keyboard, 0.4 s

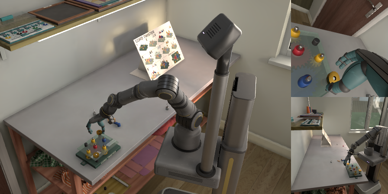R -244 1043 1209, 1 100 0, -99 1 11, 48, tips 12 7 105, 20 67 105, 6 68 106. Base. Camera 1110, 0 57 82, 100 0 0

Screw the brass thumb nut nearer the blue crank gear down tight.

> a15 s7 x14 thumb 0 2 -1
